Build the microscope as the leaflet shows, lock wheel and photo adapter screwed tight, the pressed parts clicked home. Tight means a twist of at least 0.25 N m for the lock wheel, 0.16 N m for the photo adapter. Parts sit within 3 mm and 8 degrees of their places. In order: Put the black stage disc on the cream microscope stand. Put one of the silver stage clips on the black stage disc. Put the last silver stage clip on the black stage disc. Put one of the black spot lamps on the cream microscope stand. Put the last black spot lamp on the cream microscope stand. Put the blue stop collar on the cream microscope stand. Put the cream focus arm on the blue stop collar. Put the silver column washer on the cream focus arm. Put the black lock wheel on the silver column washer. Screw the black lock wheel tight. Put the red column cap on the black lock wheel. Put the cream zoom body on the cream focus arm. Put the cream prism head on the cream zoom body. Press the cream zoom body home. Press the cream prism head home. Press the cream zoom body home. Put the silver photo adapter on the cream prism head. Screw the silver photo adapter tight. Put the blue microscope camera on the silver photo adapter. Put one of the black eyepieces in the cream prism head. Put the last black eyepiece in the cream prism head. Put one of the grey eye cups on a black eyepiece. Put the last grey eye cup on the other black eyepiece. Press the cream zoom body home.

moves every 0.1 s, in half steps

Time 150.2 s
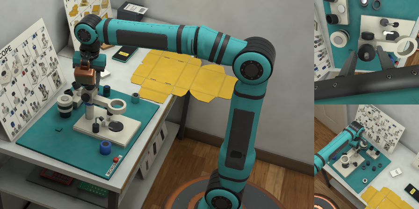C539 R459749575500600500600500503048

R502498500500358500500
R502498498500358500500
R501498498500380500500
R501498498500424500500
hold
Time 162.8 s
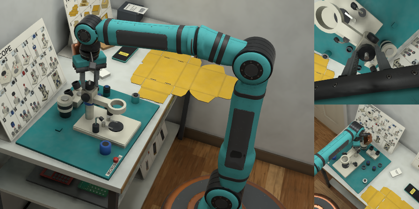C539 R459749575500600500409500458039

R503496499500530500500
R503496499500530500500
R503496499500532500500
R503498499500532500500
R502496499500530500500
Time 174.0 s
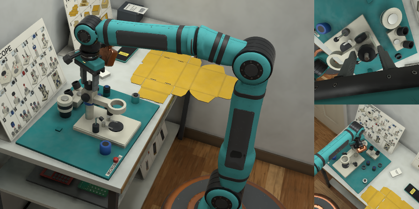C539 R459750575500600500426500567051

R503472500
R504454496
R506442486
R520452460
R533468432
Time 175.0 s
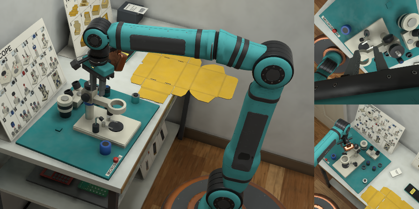C539 R469742555500600501426499567032

R551536408499494501500
R551550414497490500500
R549562420499488498500
R545572430499486498500
R542580434500484500500
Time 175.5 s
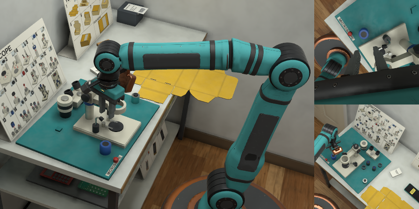C539 R479752537500600500422500562032

R541584442498484501500
R541588444498484501500
R538590450498484501500
R534594455500486500500
R525594469500490500500
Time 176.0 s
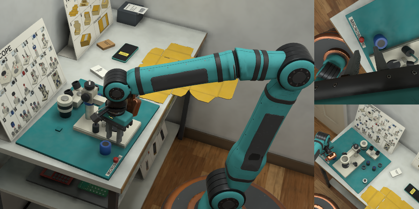C539 R486771526500600500415500553032

R518592479500494500500
R511582491
R506572494
R503556498
R502542499
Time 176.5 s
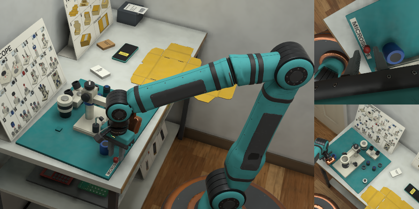C539 R488788523500600500414500551032

R500524500
hold
hold
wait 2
R503498501
R502498503500500500469
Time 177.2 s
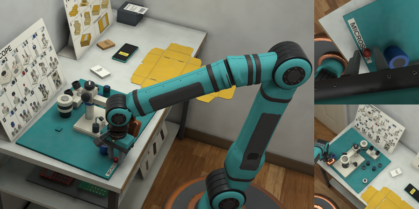C539 R488791523500600500414500551032

hold
hold
hold
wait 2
R502486499
R502472499
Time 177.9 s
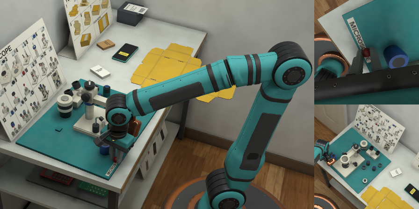C539 R488791524500600500414500551017

R503452501
R503436501
R499416505
R495402512
R487394522
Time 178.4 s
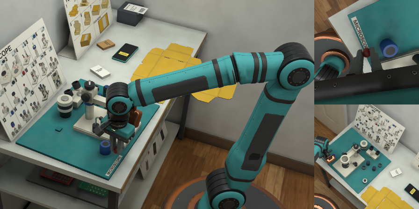C539 R488778524500600500414500551017

R481394530
R476396538
R474398543
R473400548
R470402552500498500500
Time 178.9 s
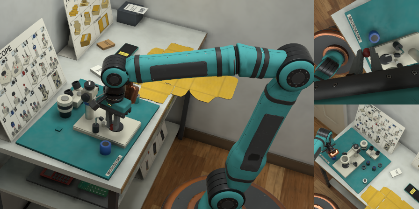C539 R483757532500600500414500551017

R467408559
R464416565500496500500
R460426574500496500500
R456436580500494500500
R452452587502494499500
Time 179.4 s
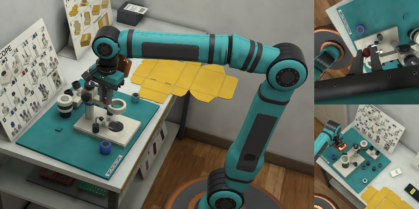C539 R475740545500600499412500548017

R451464593503492501500
R450476597503492501500
R450484599501490502500
R452490594500490500500
R455494589500490500500
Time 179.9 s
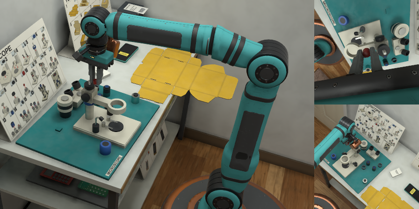C539 R465735564500600499410500543017

R464508573
R474520554
R485528531503498501500
R493530514
hold
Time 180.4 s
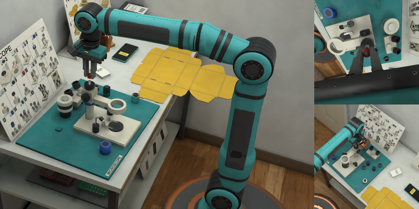C539 R459739575500600500408500540017

R502510499
R502502499
hold
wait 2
R502500499
R502502499
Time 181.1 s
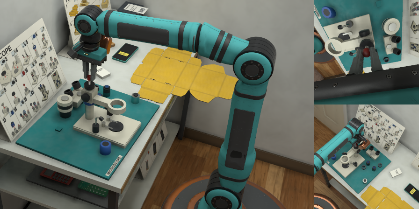C539 R459741575500600500408500540017

R500506500
R500508500
R502508499
R502508499
R504508498
